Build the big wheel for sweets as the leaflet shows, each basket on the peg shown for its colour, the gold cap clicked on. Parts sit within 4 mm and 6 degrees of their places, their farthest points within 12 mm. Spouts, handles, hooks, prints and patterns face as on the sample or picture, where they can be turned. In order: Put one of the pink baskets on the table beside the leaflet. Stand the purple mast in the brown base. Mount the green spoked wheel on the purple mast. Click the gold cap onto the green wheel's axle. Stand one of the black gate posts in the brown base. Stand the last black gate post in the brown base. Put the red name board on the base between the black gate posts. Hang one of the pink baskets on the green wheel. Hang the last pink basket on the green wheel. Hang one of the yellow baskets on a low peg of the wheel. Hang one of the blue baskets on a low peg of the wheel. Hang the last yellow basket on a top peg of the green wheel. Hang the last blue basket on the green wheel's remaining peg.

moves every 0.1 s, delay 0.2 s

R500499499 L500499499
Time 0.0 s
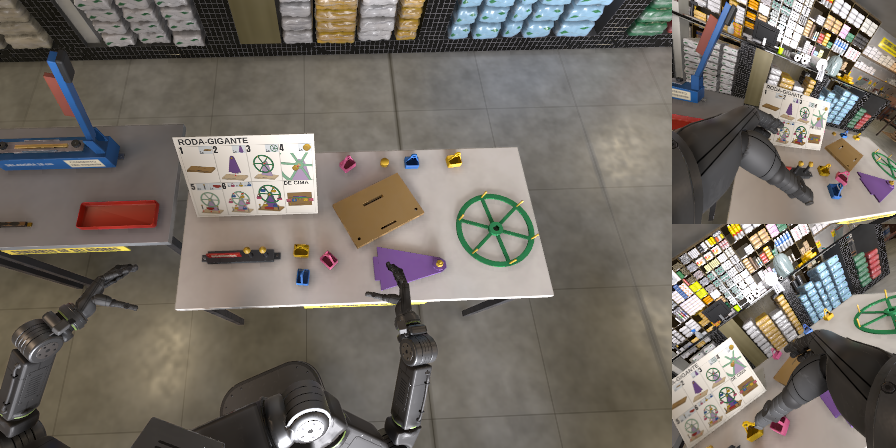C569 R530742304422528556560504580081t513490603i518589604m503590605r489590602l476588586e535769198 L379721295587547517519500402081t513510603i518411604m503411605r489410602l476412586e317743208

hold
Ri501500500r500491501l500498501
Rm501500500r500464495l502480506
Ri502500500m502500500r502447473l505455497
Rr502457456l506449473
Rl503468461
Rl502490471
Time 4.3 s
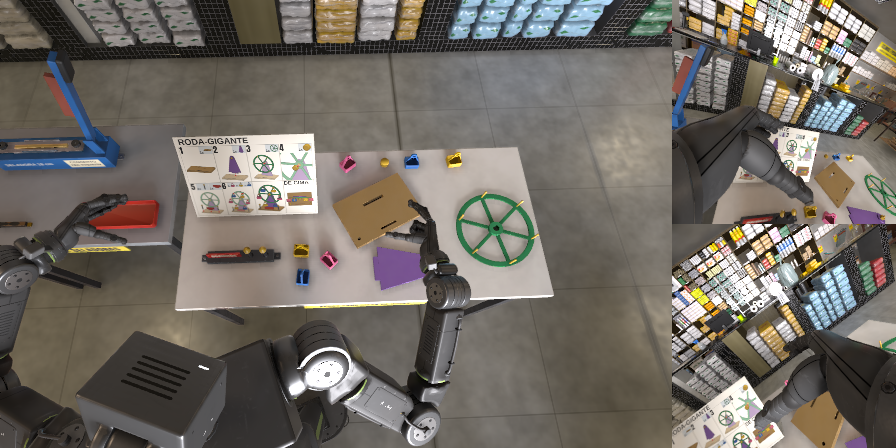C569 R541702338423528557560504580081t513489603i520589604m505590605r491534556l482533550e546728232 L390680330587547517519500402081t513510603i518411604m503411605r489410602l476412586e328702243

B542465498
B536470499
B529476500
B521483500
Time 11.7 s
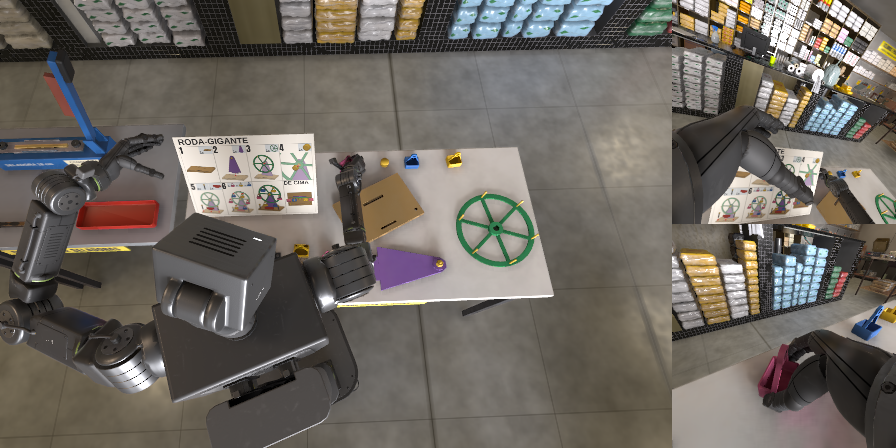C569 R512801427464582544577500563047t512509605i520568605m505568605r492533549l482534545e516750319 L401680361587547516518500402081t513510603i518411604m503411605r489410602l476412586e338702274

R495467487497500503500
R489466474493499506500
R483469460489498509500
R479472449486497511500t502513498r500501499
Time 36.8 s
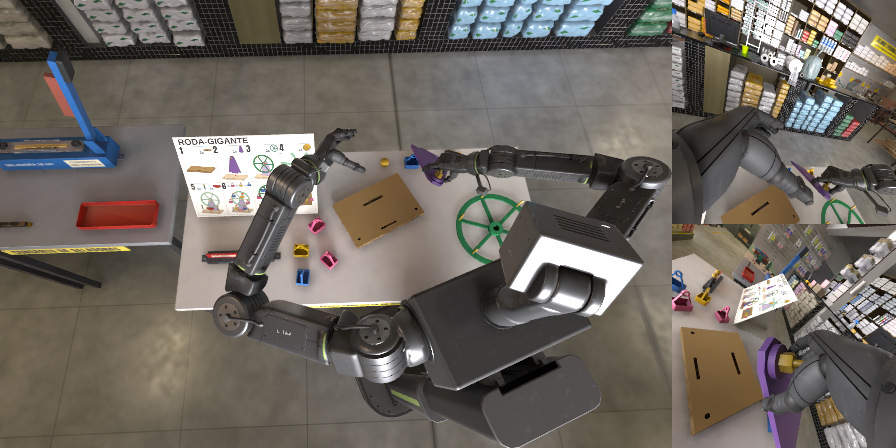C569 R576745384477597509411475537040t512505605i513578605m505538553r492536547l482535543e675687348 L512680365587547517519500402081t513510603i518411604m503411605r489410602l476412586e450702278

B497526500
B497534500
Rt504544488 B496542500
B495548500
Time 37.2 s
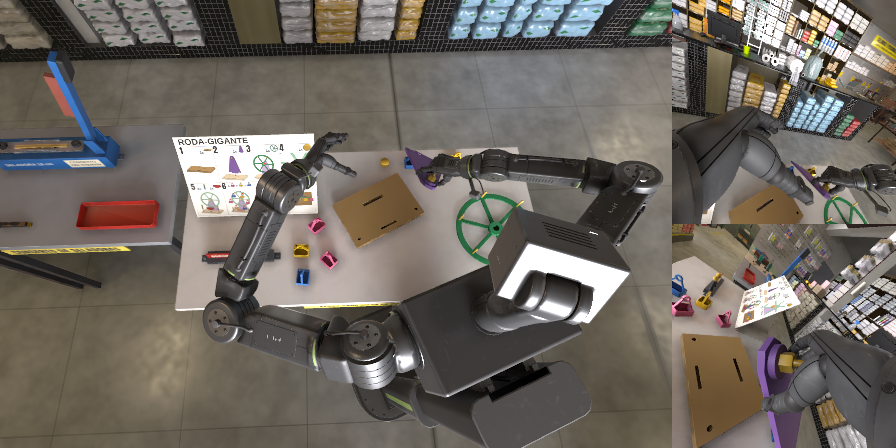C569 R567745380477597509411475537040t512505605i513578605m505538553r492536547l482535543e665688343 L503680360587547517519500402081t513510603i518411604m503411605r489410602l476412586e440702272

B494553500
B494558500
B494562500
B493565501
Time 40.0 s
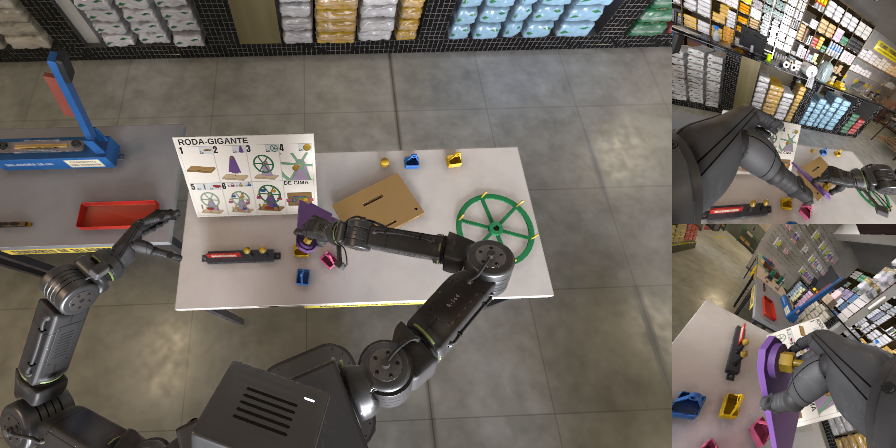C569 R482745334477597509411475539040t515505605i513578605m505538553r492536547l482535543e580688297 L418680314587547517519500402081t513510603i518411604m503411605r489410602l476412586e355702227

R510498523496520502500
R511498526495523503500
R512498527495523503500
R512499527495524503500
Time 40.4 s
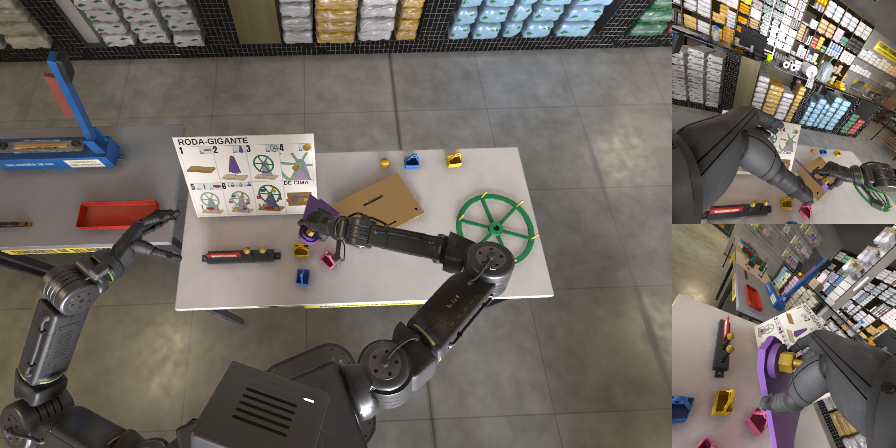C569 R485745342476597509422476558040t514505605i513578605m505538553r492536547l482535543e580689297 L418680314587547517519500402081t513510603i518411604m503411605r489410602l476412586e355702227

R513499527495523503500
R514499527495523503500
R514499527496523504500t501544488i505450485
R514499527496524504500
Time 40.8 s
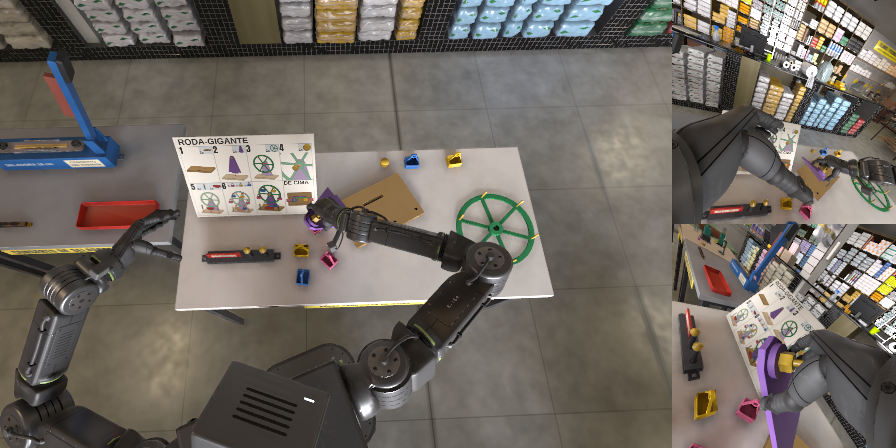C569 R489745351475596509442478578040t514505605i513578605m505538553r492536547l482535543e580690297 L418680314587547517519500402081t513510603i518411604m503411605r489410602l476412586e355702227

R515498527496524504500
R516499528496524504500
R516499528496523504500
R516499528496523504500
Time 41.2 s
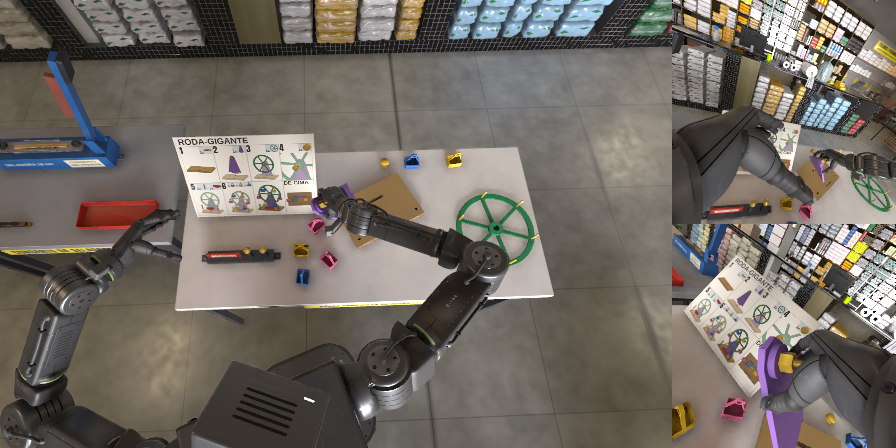C569 R494745361473596510467481592040t514505605i510578604m505538553r492536547l482535543e578692299 L418680314587547517519500402081t513510603i518411604m503411605r489410602l476412586e355702227

R517499528496523504500t500544488
R517499528496523504500e490503509
R517500528496523505500e489502510
R518500528497523505500
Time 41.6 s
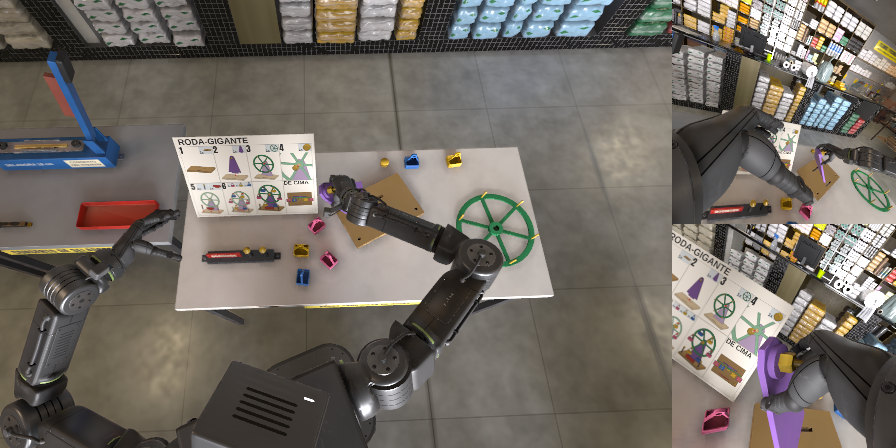C569 R499745372471595512494485599040t512505605i510578604m505538553r492536547l482535543e576693301 L418680314587547517519500402081t513510603i518411604m503411605r489410602l476412586e355702227

R518500528497524505500
R519500528497524505500
R519500528497523505500
R520500529497523505500
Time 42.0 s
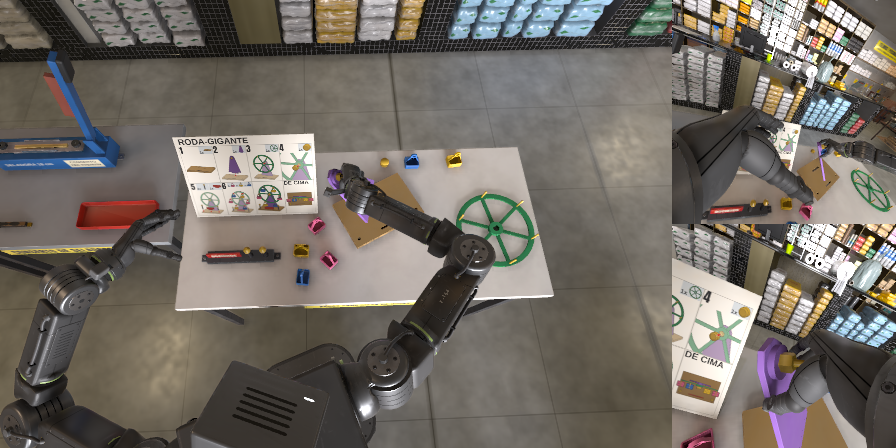C569 R505746382469594516522490597040t511505605i511578604m505538553r492536547l482535543e572694304 L418680314587547517519500402081t513510603i518411604m503411605r489410602l476412586e355702227

R520500529497523505500
R521501529497524505500
R521500529497523505500
R521501529498523506500
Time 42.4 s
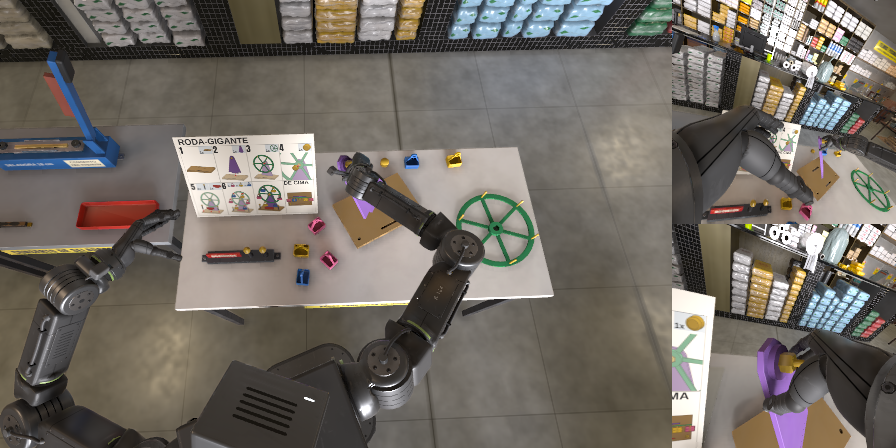C569 R512746393468592521548497588040t510505605i511578604m505538553r492536547l482535543e567696307 L418680314587547517519500402081t513510603i518411604m503411605r489410602l476412586e355702227

R521501529498523506500
R522501529498524506500
R522501528498523505500e470500517
R521503526498522505500
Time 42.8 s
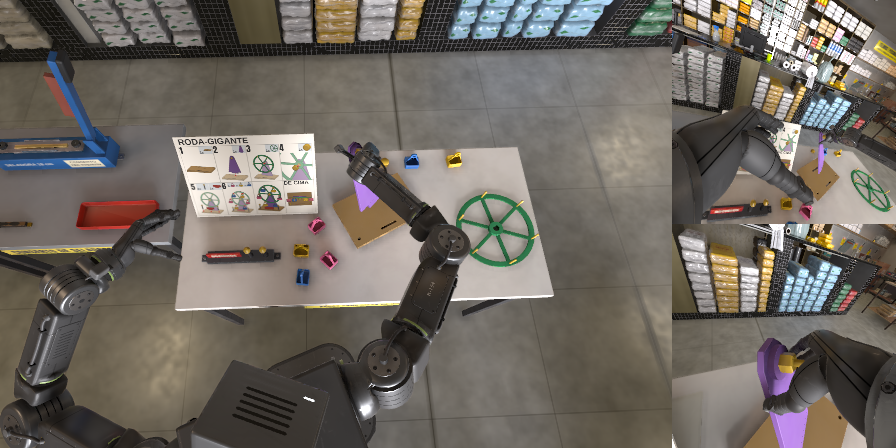C569 R519747403468591526570504571040t510505605i511578604m505538553r492536547l482535543e559698311 L418680314587547517519500402081t513510603i518411604m503411605r489410602l476412586e355702227

R519505522499520505500
R515512510499514503500
R510516499
R505514494
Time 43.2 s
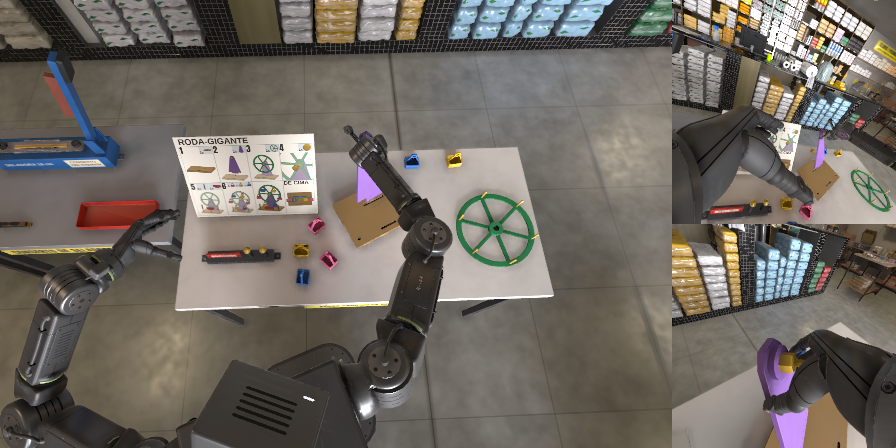C569 R526749412469590532584510553040t510505605i511578604m505538553r492536547l482535543e551698316 L417680314587547517519500402081t513510603i518411604m503411605r489410602l476412586e355702227

hold
hold
hold
R500499498
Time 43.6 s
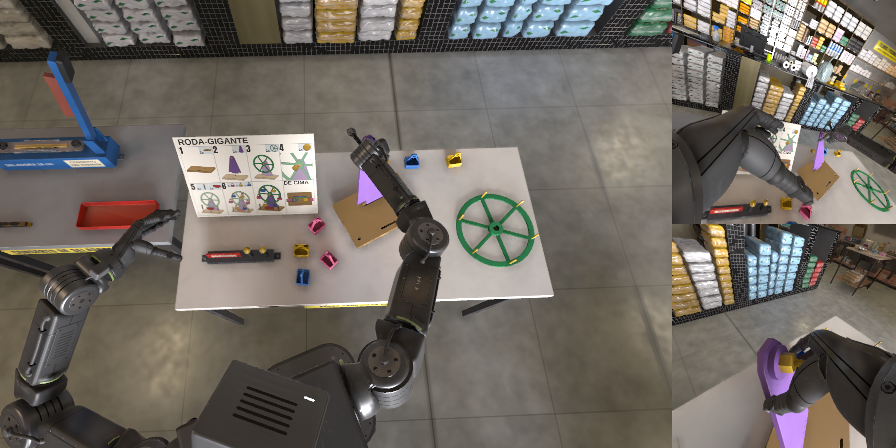C569 R527753411470590532585510551040t510505605i511578604m505538553r492536547l482535543e551700315 L418680314587547517519500402081t513510603i518411604m503411605r489410602l476412586e355702227

Rt504543489i507448486
R500498498501500501500
R499498498502500502500
R498498498502501503500
R498499498502501504500
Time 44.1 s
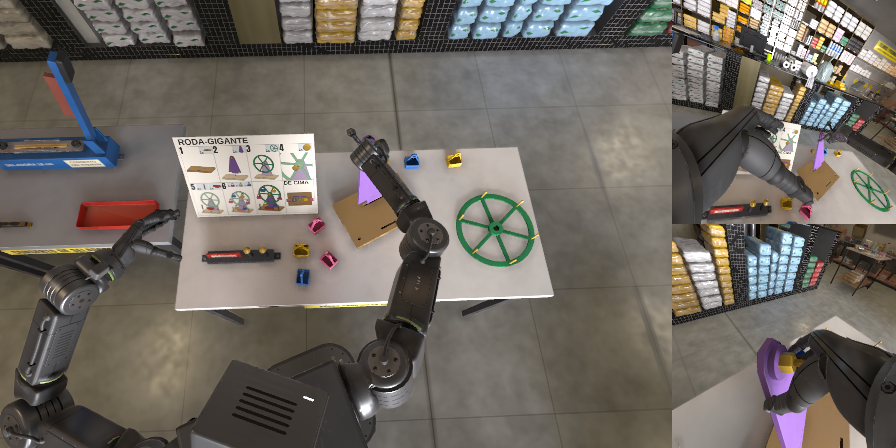C569 R527753411469589533585511551040t509506605i514579604m505538553r492536547l482535543e552700315 L418680314587547517519500402081t513510603i518411604m503411605r489410602l476412586e355702227

R498499498502501504500
Rt508542489
R499498498
hold
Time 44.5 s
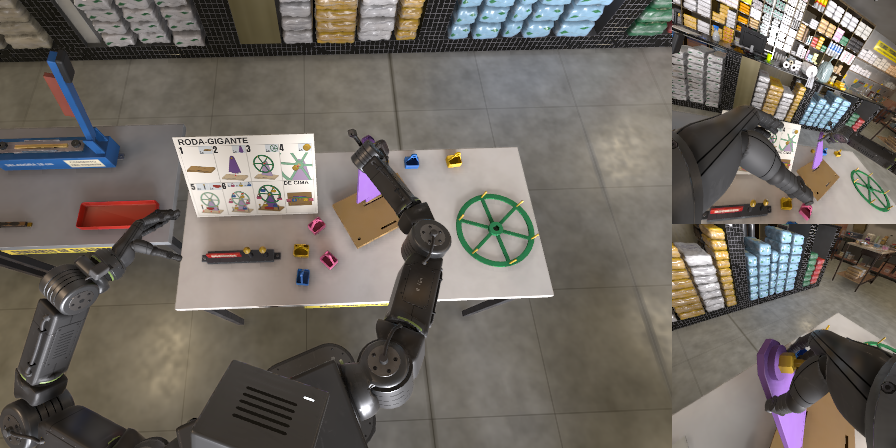C569 R526753411466587535585513550040t508506605i514579604m505538553r492536547l482535543e553701314 L418680314587547517519500402081t513510603i518411604m503411605r489410602l476412586e355702227

hold
hold
hold
Rt507543488
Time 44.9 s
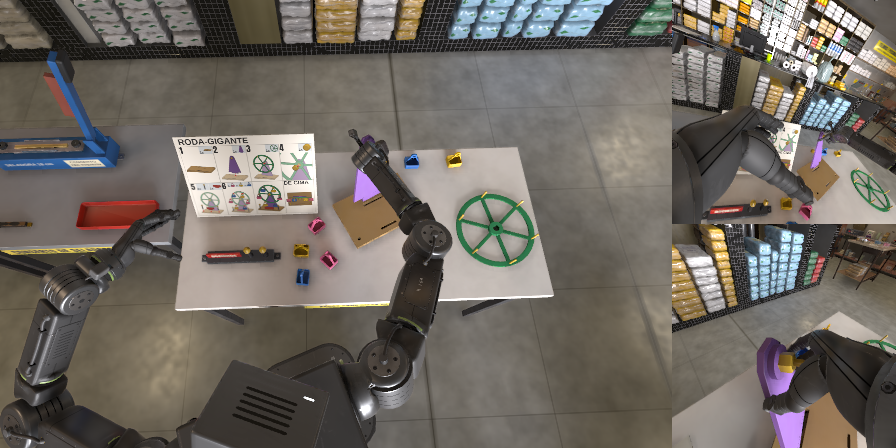C569 R526753410466587535585513550040t510505605i514578604m505538553r492536547l482535543e553701314 L418680314587547517519500402081t513510603i518411604m503411605r489410602l476412586e355702227

R500498498
hold
hold
hold
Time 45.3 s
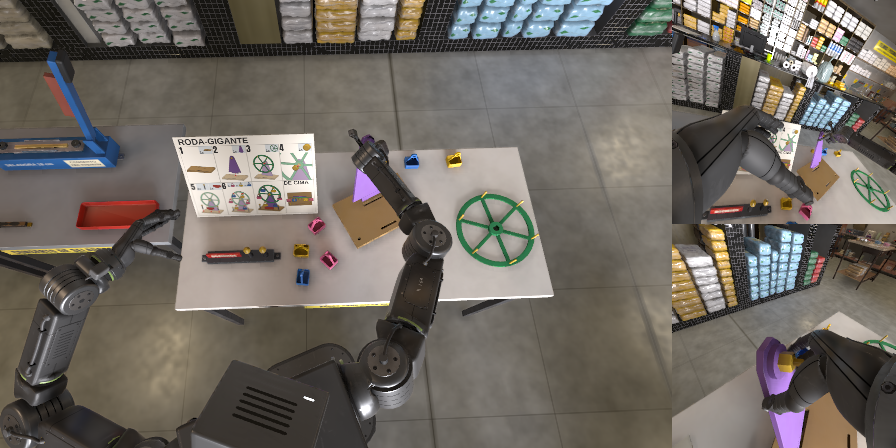C569 R526753410466587535585513550040t513506605i514579604m505538553r492536547l482535543e553701314 L418680314587547517519500402081t513510603i518411604m503411605r489410602l476412586e355702227

R500499498498500499500
R500500497497501498500
R500500497497501498500
R500499498
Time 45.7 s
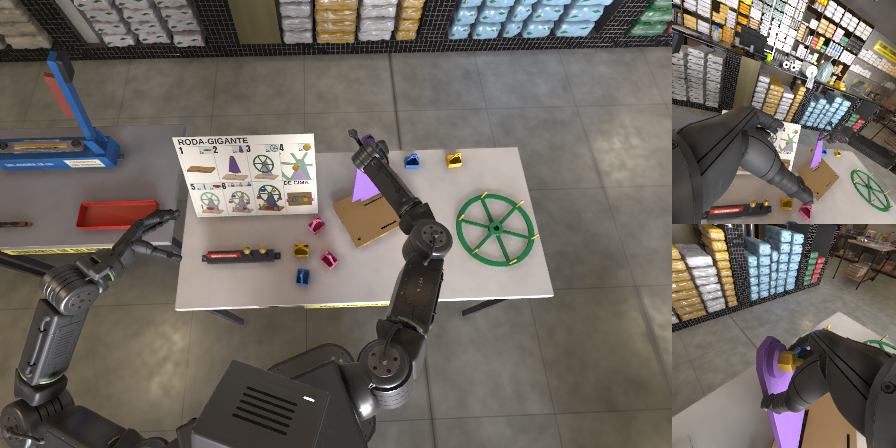C569 R526753410466588534585513550040t513506605i514579604m505538553r492536547l482535543e552701314 L418680314587547517519500402081t513510603i518411604m503411605r489410602l476412586e355702227

hold
hold
R501501497500499500500
R502503495500498499500
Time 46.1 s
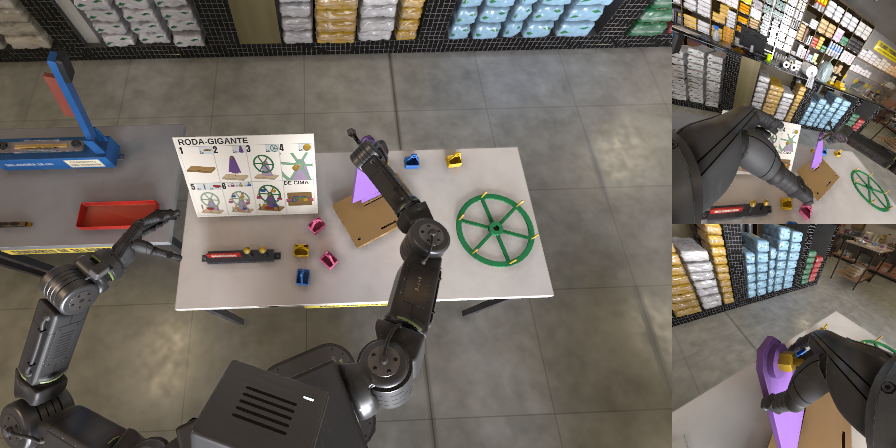C569 R526753410468589533586513549040t513506605i514579604m505538553r492536547l482535543e551700315 L418680314587547517519500402081t513510603i518411604m503411605r489410602l476412586e355702227

R502505494
R502506494
R501507494
R501507494
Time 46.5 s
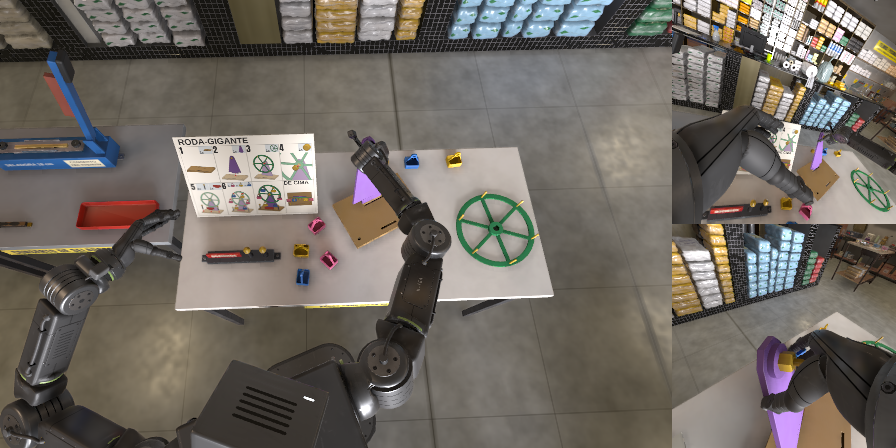C569 R527755409468589532585512551040t513506605i514579604m505538553r492536547l482535543e553701314 L418680314587547517519500402081t513510603i518411604m503411605r489410602l476412586e355702227

hold
hold
hold
hold
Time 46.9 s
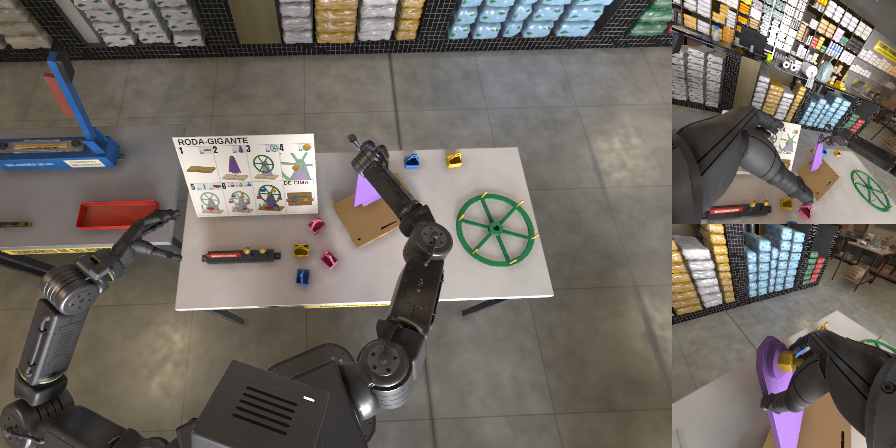C569 R527757408468589532585512551040t514505605i514579604m505538553r492536547l482535543e554702313 L417680314587547517519500402081t513510603i518411604m503411605r489410602l476412586e355702227

hold
R500498500
R500497501500501501500
R501496501501501502500
R503497500503501503500
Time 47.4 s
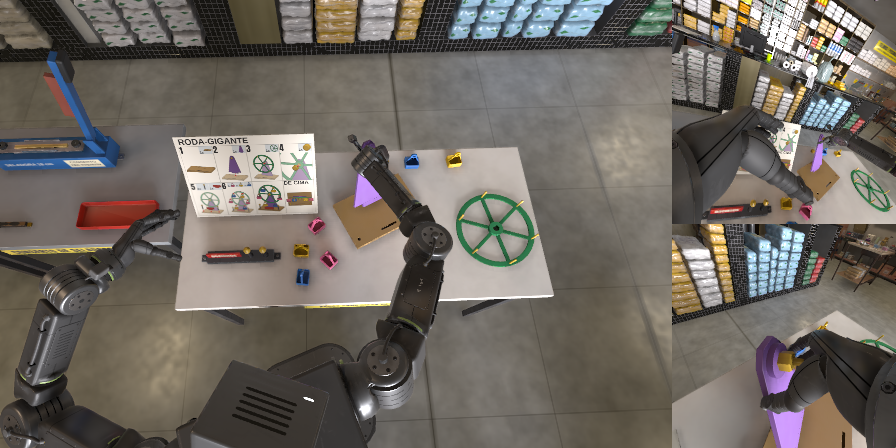C569 R527757408468589532585513550040t514506605i514579604m505538553r492536547l482535543e553702313 L418680314587547517519500402081t513510603i518411604m503411605r489410602l476412586e355702227

R510496495507501504500
R517494489510502504500
R519493483512502505500
R517493480512502506500
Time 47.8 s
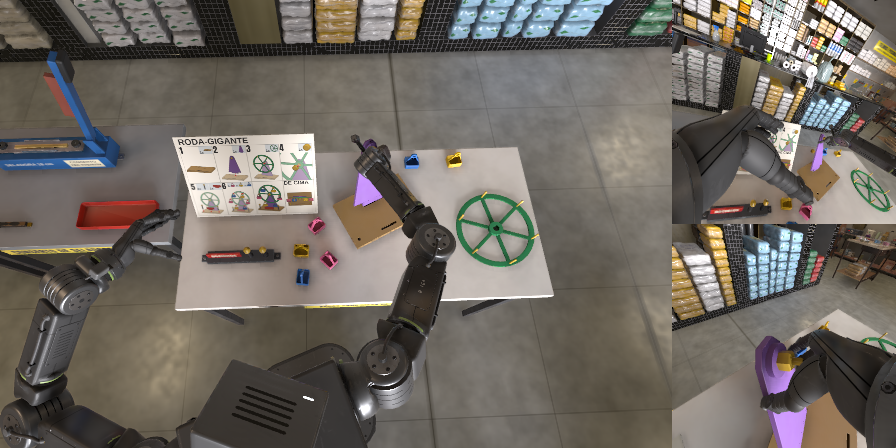C569 R530756407465585539586513550040t514506605i514579604m505538553r492536547l482535543e558702311 L417680314587547517519500402081t513510603i518411604m503411605r489410602l476412586e355702227

R515494479512501506500
R513495481511501505500e527494481
R508496486508500504500
hold
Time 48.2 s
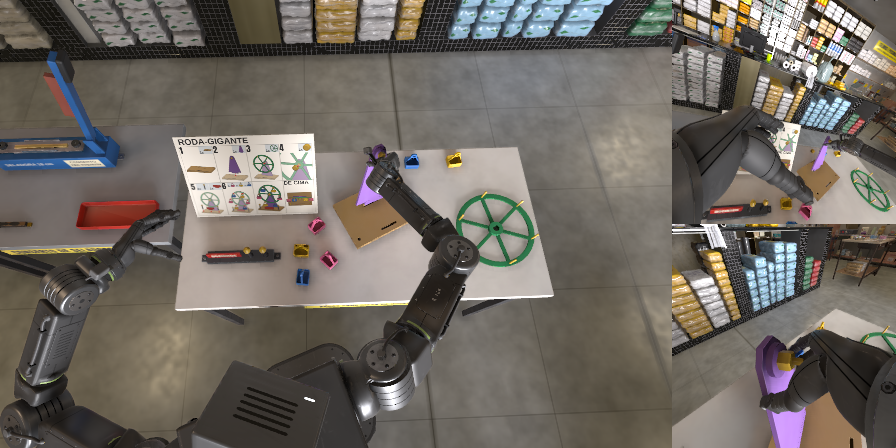C569 R535754402460576551586512550040t515505605i513578604m505538553r492536547l482535543e570701303 L418680314587547517519500402081t513510603i518411604m503411605r489410602l476412586e355702227

Rt501542488i505448485
hold
R500499499
hold
R502499495503500500500
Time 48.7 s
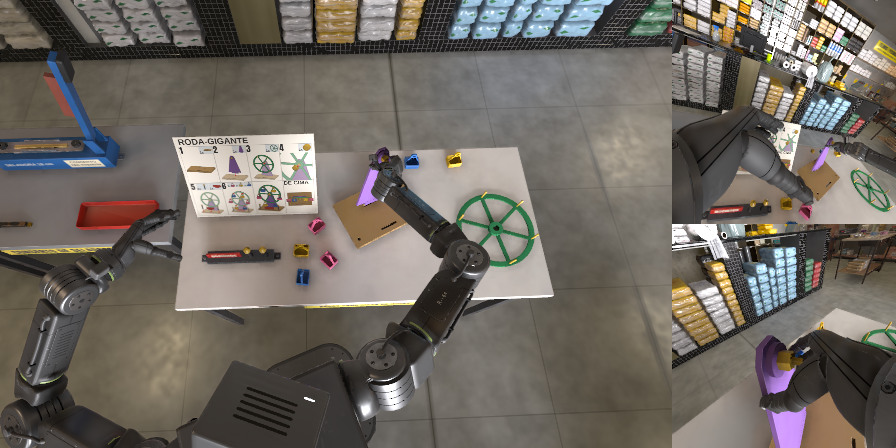C569 R536754400458574553586512550040t515505605i513578604m505538553r492536547l482535543e572700302 L418680314587547517519500402081t513510603i518411604m503411605r489410602l476412586e355702227

R504499489506501501500
R505499484509502502500
R507499481511502503500
R505500481511501503500t500543488
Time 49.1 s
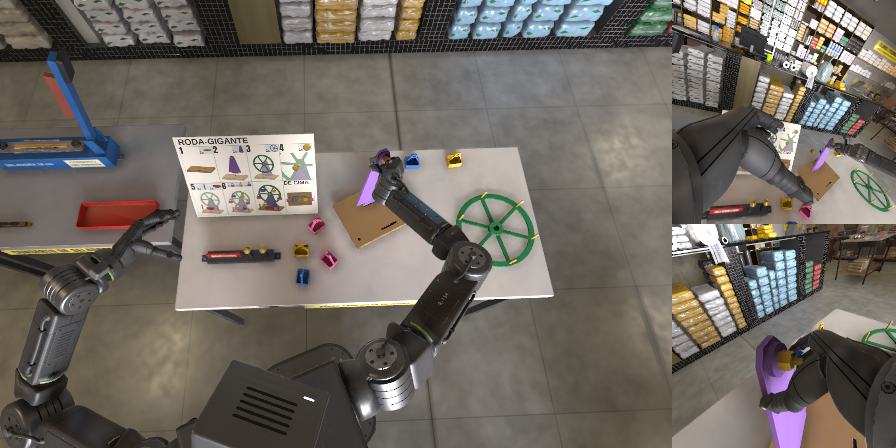C569 R537753398458570558586510550040t515505605i513578604m505538553r492536547l482535543e575700299 L418680314587547517519500402081t513510603i518411604m503411605r489410602l476412586e355702227

R502502484509500501500
R499503486507500500500
R497504487507500499500
R496506488506500498500
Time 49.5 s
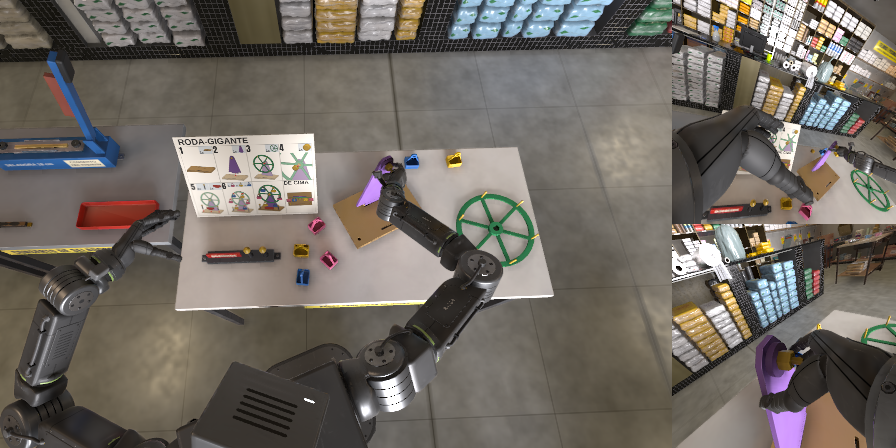C569 R538753392457562566586507550040t515505605i513578604m505538553r492536547l482535543e579700295 L418680314587547517519500402081t513510603i518411604m503411605r489410602l476412586e355702227

R495508489505500497500t499542489
R493509490505500496500
R492511490505500495500
R493510492
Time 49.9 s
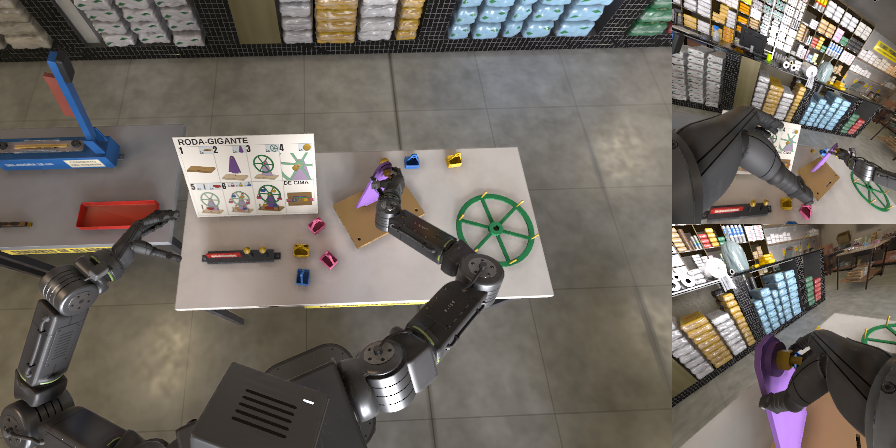C569 R537754389459558570586501550040t516505605i514579604m505538553r492536547l482535543e579701294 L417680314587547517519500402081t513510603i518411604m503411605r489410602l476412586e355702227

Rt497543489
R498507498500500499500
hold
hold
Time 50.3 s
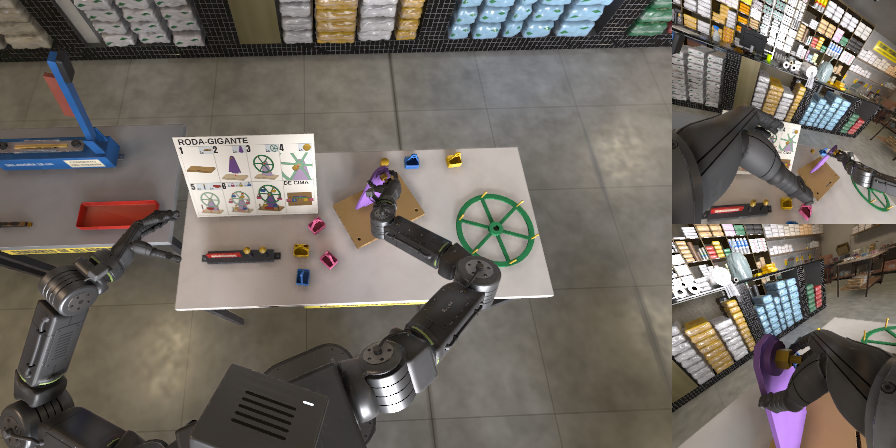C569 R535755387460557572586497550040t516505605i515579604m505538553r492536547l482535543e579703294 L417680314587547517519500402081t513510603i518411604m503411605r489410602l476412586e355702227

hold
R501509500
R501512500t496542489i503447485
R501515500e496512498
R501516500e495513498
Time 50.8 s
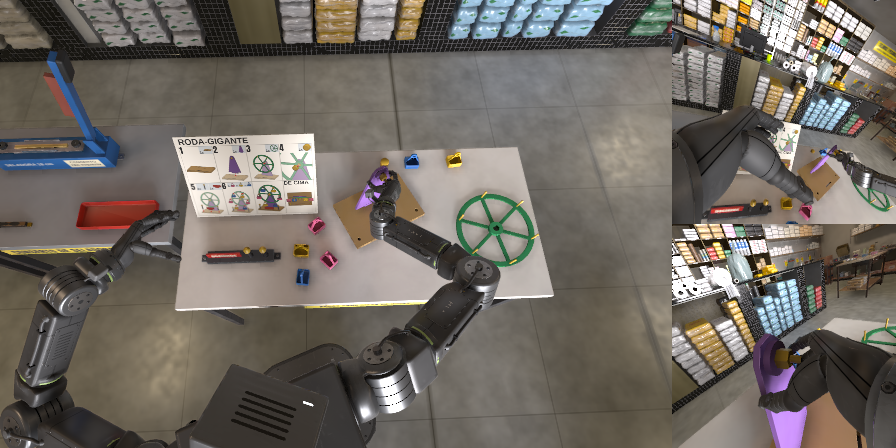C569 R535756387460556573586496550041t517505605i515579604m505538553r492536547l482535543e579703294 L417680314587547517519500402081t513510603i518411604m503411605r489410602l476412586e355702227

Rt500545488i502450487e496511498
hold
R501509500
hold
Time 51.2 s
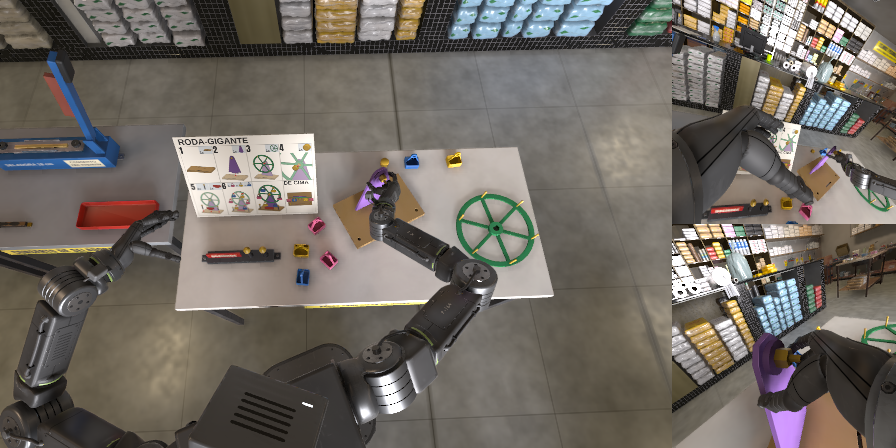C569 R535758387461556573586496550040t518506605i515580604m505538553r492536547l482535543e578706293 L417680314587547517519500402081t513510603i518411604m503411605r489410602l476412586e355702227

Rt498542488i504447487
hold
R500504500
R500499500
R500497500t498522497i502471499
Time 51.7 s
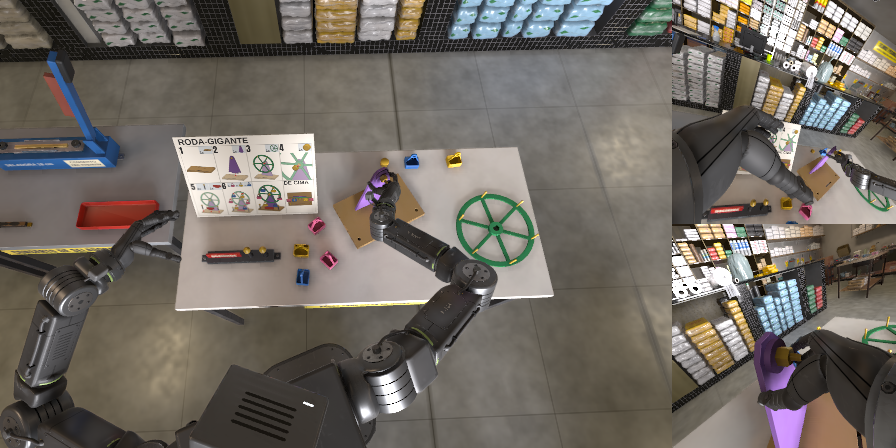C569 R535758387460556572586496551039t519507605i513581604m505538553r492536547l482535543e578706293 L417680314587547517519500402081t513510603i518411604m503411605r489410602l476412586e355702227

Rt501500500i501500500
Rt502499500i501502500
Rt502500500i500503500
Rt501500500i500502500
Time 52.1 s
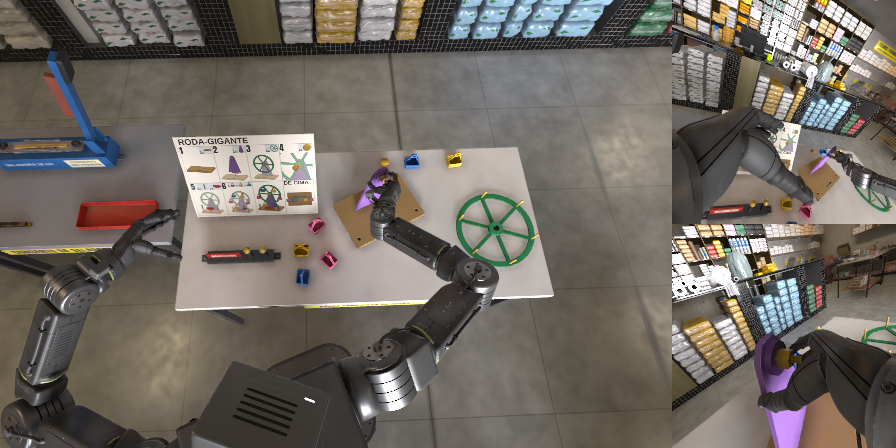C569 R535758387460557572586496550043t518505605i514582604m505538553r492536547l482535543e578705293 L418680314587547517519500402081t513510603i518411604m503411605r489410602l476412586e355702227

R500498499t501498500i500502500
Rt498490499i500505500m500499504r500500502l500499503
Rt496489499i499505500m500499506r500499503
Rt495492500i499501501m500499506r500497504l500498505
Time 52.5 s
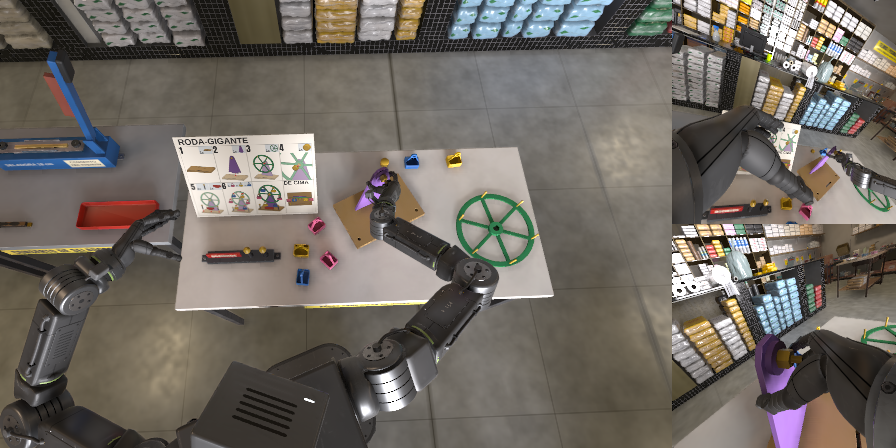C569 R535758387461557572586497550048t519502605i514586604m505537554r492536547l482535543e578705293 L418680314587547517519500402081t513510603i518411604m503411605r489410602l476412586e355702227

Ri499497501m500500505r500498505
Rt498500500i500496501m500500504r500500503l500500502
Rt499501500i500497501r500501503l501500501
Rr500500502l501500501
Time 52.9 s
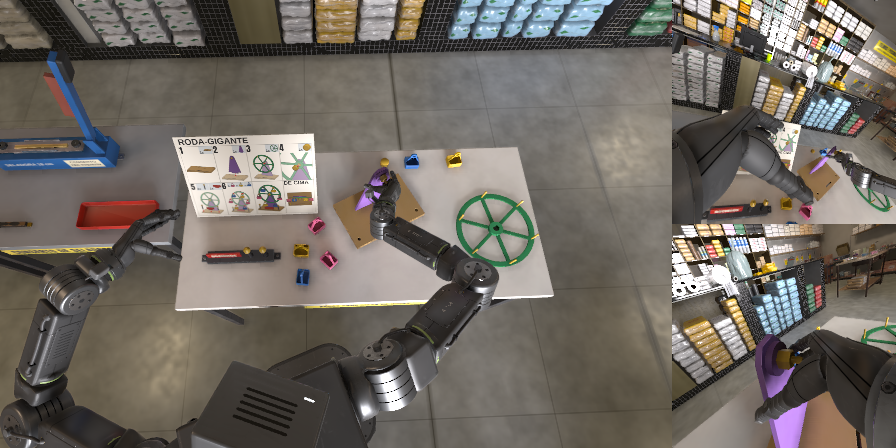C569 R535758387461557572586497550055t514494605i513586605m505536561r492534553l481533548e578705293 L418680314587547517519500402081t513510603i518411604m503411605r489410602l476412586e355702227

hold
Rr500500501l500500501
Rl500500501
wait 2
R504493491
R508487483
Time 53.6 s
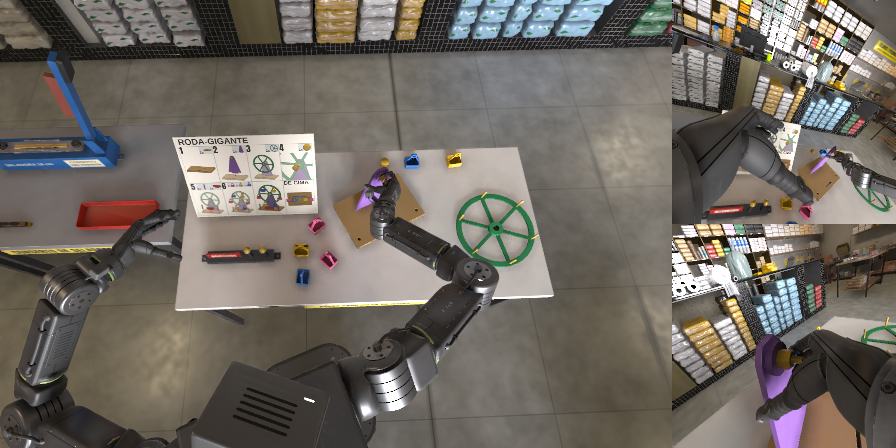C569 R535758387461557572586497550054t513494604i513585605m505536562r492534555l482533550e578705293 L418680314587547517519500402081t513510603i518411604m503411605r489410602l476412586e355702227

R511483478
R511483479
R508488485
hold
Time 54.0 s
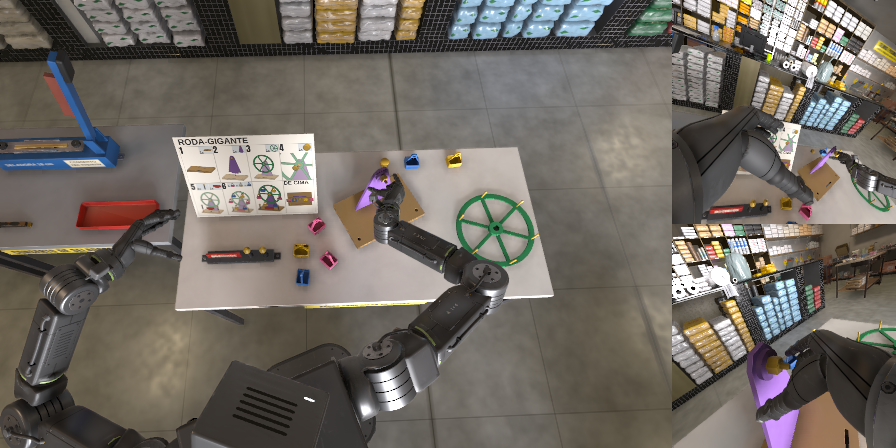C569 R538753381461557572586497550054t513494604i513585605m505536562r492534555l482533550e583700289 L418680314587547517519500402081t513510603i518411604m503411605r489410602l476412586e355702227

hold
hold
hold
hold
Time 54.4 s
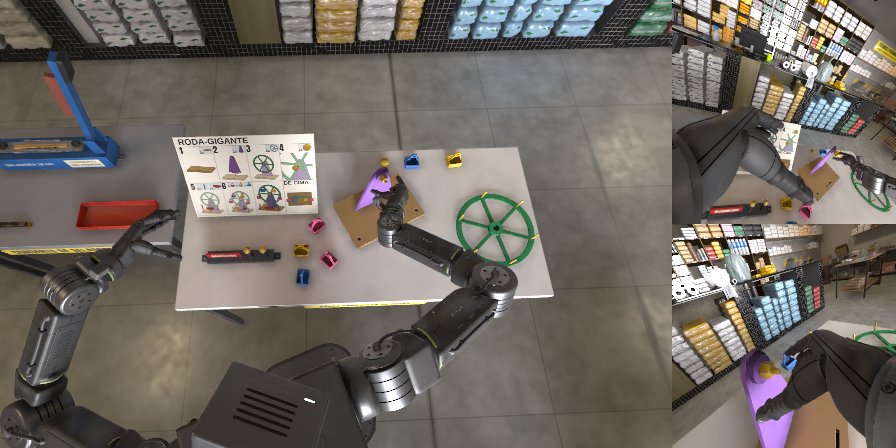C569 R539752379461557572586497550054t513494604i513585605m505536562r492534555l482533550e585698288 L418680314587547517519500402081t513510603i518411604m503411605r489410602l476412586e355702227

Rm500500501
Rt500499500i502501500m499501510
Rt500497499i504503499m499510527
Rt500496499i506504499m499535539
Rt500496499i505503499m501546532
Ri503504499m501538515
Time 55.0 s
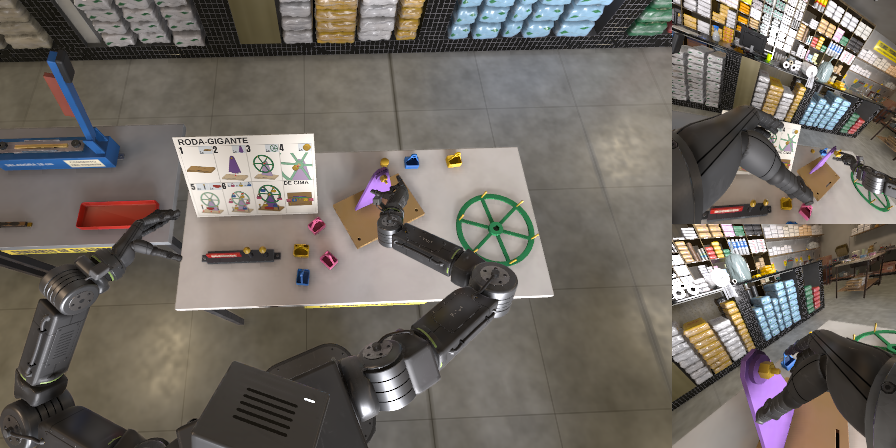C569 R539752379461557572586497550058t513493604i516585605m504540582r492534555l482533550e585698288 L418680314587547517519500402081t513510603i518411604m503411605r489410602l476412586e355702227

Rm501524502
hold
hold
R502499489502498501500t500505501i500494501m500493499
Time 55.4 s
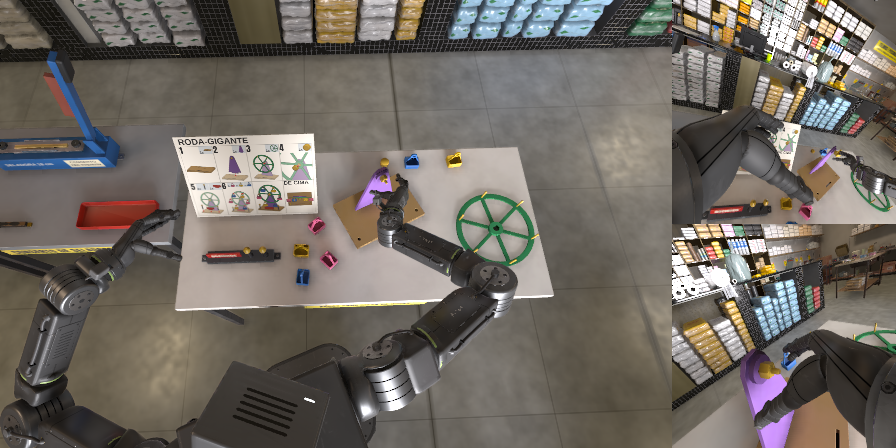C569 R539752379461557572586497550081t513489603i520589604m505587606r492534555l482533550e585698288 L418680314587547517519500402081t513510603i518411604m503411605r489410602l476412586e355702227

R503500479504497501500t500511501i500488501m500489500e510501484
R505500471506495502500t500508501i500488501m500488500e514508472
R508503467506492500500t500506500i500496500m500495500e516512463
R512507465506490497500t500505500i500497500m500497500e516511459
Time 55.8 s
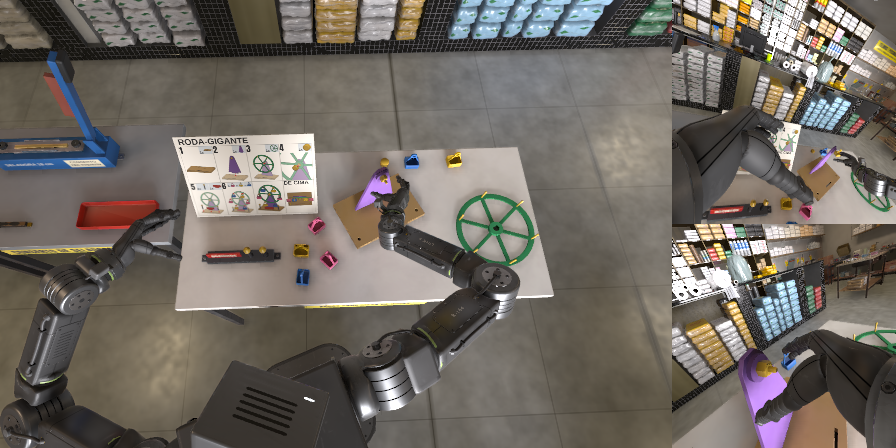C569 R540752376458555572585496552071t513497604i520580606m505580605r492534555l482533550e587698284 L418680314587547517519500402081t513510603i518411604m503411605r489410602l476412586e355702227

R514510465505488495500t500512501i500496500m500495500e515509457
R514512469503488493500t500503500i500499500m500499500e512506462
R513512475502489492500t500512500i500496500m500494500e509503470
R508508484t500497500i500501500m500501500e505502482
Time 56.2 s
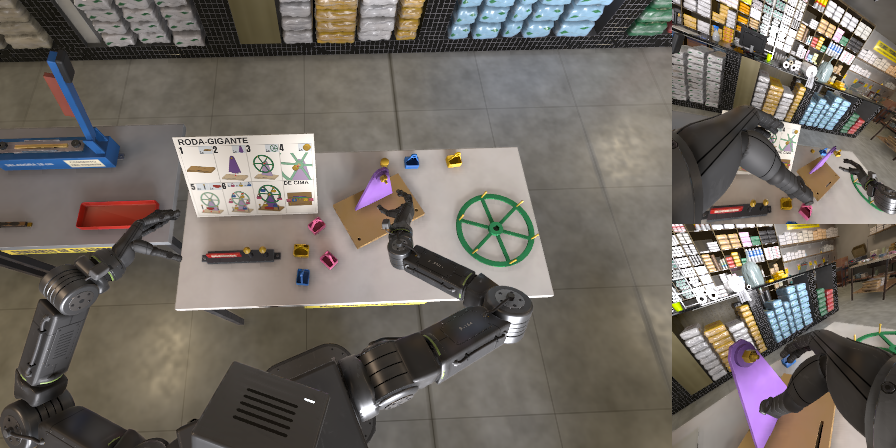C569 R543754364451552570578491562056t513506605i520574606m505574605r492534555l482533550e593700271 L418680314587547517519500402081t513510603i518411604m503411605r489410602l476412586e355702227

R504504492501496497500
hold
hold
hold
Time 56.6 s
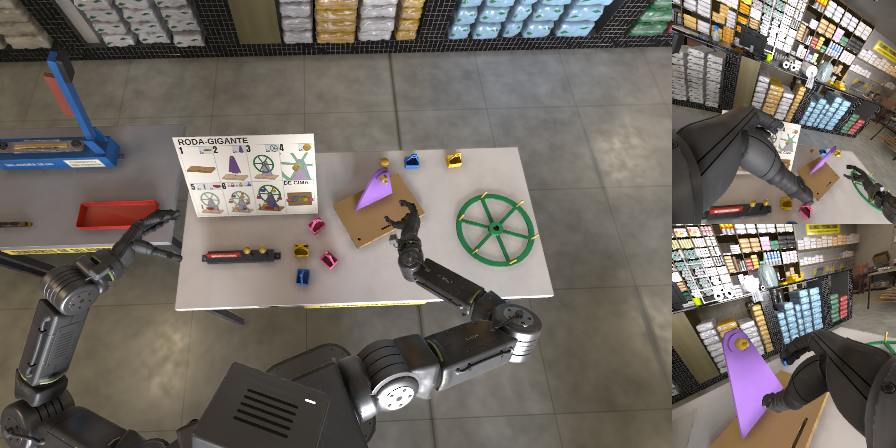C569 R546757359449554567572485568057t513505605i520575606m505574605r492534555l482533550e594701266 L418680314587547517519500402081t513510603i518411604m503411605r489410602l476412586e355702227

hold
B501498500
B502491500
B505482500
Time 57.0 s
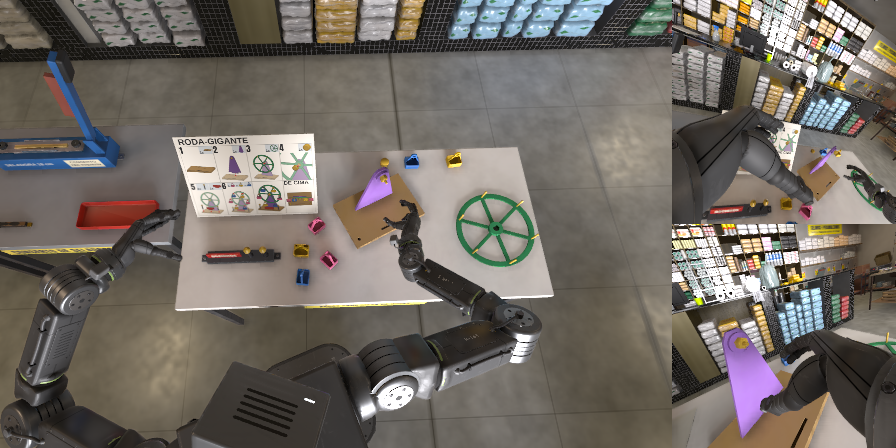C569 R546757359449554567572485568059t513504605i520575606m505575605r492534555l482533550e594701266 L418680314587547517519500402081t513510603i518411604m503411605r489410602l476412586e356702227

B508474500
B510466500
B511459500
B513453500
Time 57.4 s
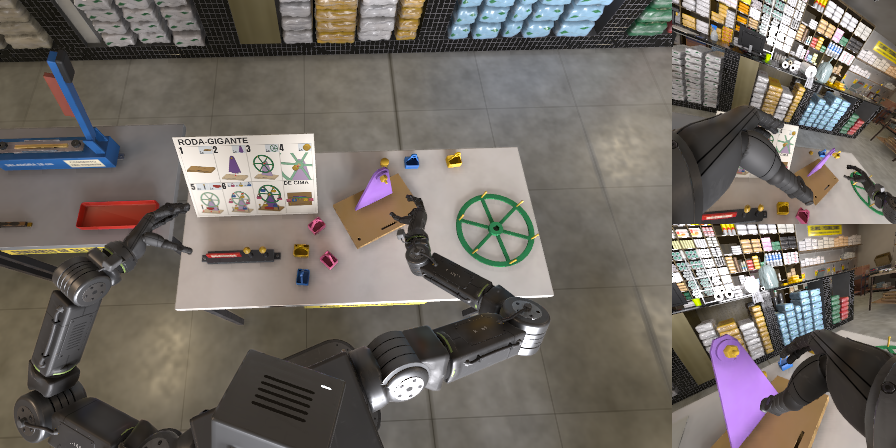C569 R554757366449554567572485568059t513504605i520575606m505575605r492534555l482533550e603701273 L426680321587546517519500402081t513510603i518411604m503411605r489410602l476412586e364702234

B515448500
B517443500
B517440500
B518438500
